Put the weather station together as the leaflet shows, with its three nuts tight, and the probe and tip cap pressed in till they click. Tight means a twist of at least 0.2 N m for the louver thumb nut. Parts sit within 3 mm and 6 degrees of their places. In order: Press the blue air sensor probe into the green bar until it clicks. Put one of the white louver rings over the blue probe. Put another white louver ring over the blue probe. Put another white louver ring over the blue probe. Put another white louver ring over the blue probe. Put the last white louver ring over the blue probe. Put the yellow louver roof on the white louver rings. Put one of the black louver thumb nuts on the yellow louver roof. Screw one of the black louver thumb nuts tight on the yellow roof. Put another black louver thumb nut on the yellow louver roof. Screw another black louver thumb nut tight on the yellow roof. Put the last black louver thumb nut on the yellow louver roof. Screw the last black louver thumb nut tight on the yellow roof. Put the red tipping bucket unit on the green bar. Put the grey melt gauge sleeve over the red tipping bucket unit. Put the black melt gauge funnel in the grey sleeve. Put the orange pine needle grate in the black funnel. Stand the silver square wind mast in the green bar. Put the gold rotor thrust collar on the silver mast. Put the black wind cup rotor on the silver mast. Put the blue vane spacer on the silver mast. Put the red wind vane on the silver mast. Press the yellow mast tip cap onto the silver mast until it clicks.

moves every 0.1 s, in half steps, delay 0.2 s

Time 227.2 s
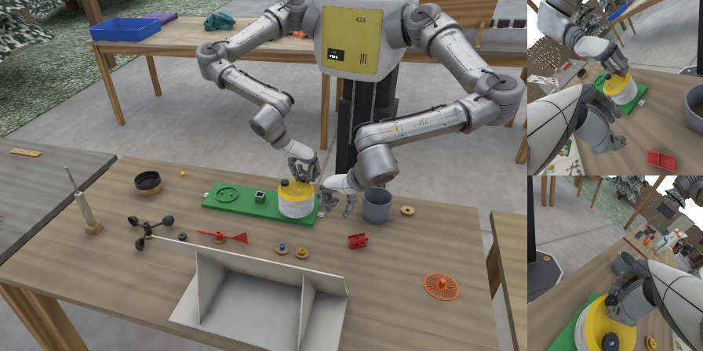C536 R524683488499600501596502472017t516535634i525569635m507566634r489544565e455609564 L545681446500600501574501433033t515474634i526425635m507425636r489456571e639609459

R505498504496606499500t501515495r500501497
R505498504496612501500t501515496r500501498
R506498502497614501500t501515496r500501499
R506498502497614501500t500508498i500497499m500497499
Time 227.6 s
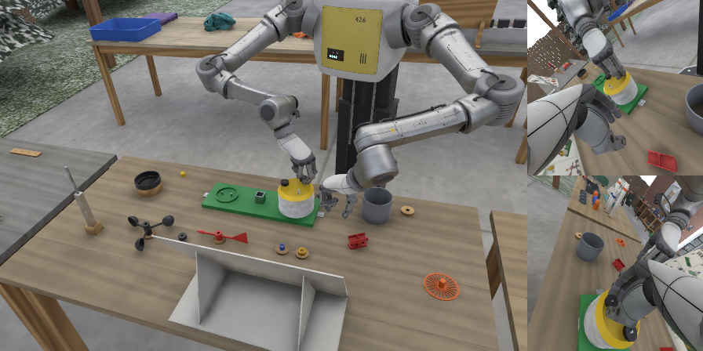C536 R524683489500600501554501416017t516534634i525569635m507566634r489546561e454629577 L544681446500600501574500433033t515474634i526425635m507425636r489456571e639610459

R504498499497614501500t500501500i500499500m500499500r500500501
R504496499497594501500t500500499i500501500m500501500r500499501
R504496501499550502500i500502500
R504498501t500501499m500502500
